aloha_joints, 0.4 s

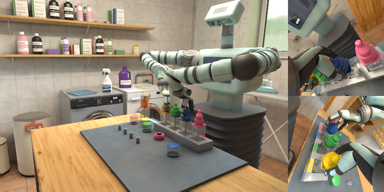R joints 73 74 -84 141 68 -49 49, 322 -117 1009, 0 0 -100, 49 87 0, 60, tips 13 3 105, 18 75 105, 3 76 105. L joints 84 40 -83 102 151 -92 -65, 320 44 1010, 0 0 -100, 96 29 0, 57, tips 13 -4 105, 18 -74 105, 3 -74 105. Torso joints 326. Base. Camera 979 761 1284, -50 -84 -19, -86 51 0
[1.461, 0.701, -1.442, 1.786, 2.637, -1.609, -1.136, 0.71, 0.013, -0.004, 0.105, 0.018, -0.074, 0.105, 0.003, -0.074, 0.105, 1.276, 1.288, -1.465, 2.467, 1.186, -0.861, 0.856, 0.75, 0.013, 0.003, 0.105, 0.018, 0.075, 0.105, 0.003, 0.076, 0.105, 0.326, 0.000, 0.000, 0.000]

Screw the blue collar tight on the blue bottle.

[1.431, 0.770, -1.428, 1.856, 2.540, -1.436, -1.009, 0.76, 0.013, -0.002, 0.104, 0.018, -0.076, 0.105, 0.003, -0.076, 0.105, 1.356, 1.295, -1.538, 2.390, 1.461, -0.714, 0.349, 0.76, 0.013, 0.002, 0.105, 0.018, 0.076, 0.105, 0.003, 0.076, 0.105, 0.326, 0.000, 0.000, 0.000]
